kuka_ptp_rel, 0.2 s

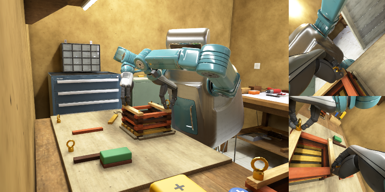R joints 135 26 -100 111 93 -52 36, 504 14 139, 0 0 -100, 60 80 0, 5, tips 14 37 124, 21 52 124, 5 62 125. L joints 131 35 -98 110 146 -100 -106, 374 150 139, 0 0 -100, 100 -4 0, 7, tips 17 -35 124, 21 -55 125, 3 -58 125. Torso joints 133. Base. Camera 877 891 338, -46 -87 -18, -89 46 1

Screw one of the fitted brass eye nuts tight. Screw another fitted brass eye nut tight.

R: PTP_REL {A1 3.85, A2 -3.20, A3 -2.28, A4 2.17, A5 -6.29, A6 -4.51, A7 20.54}
R: GRIP(0.0)
R: SET_thumb({thumb_x -0.8, thumb_y -7.5, thumb_z 2.5})
R: SET_index({index_x 0.6, index_y 5.0, index_z 2.1})
R: SET_middle({middle_x -0.3, middle_y 4.7, middle_z 1.6})
L: PTP_REL {A1 -0.40, A2 -3.69, A3 1.19, A4 -0.08, A5 -1.86, A6 -5.10, A7 -8.77}
L: GRIP(0.0)
L: SET_thumb({thumb_x 0.0, thumb_y -0.9, thumb_z 0.0})
